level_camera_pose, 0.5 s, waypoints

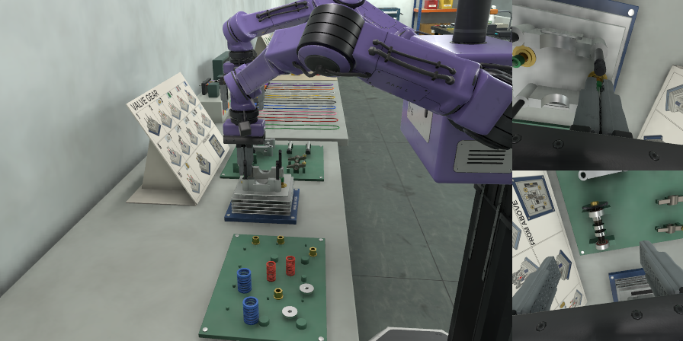R -47 306 1208, 0 100 0, 99 0 -14, 94. L -38 407 969, -1 100 0, -99 -1 14, 6. Base. Camera 496, -1 39 92, 100 3 0
R488577552500600500599500486094 L491602492499600500401499514006 B500500500

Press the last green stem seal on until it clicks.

L491604492499600500401499514008
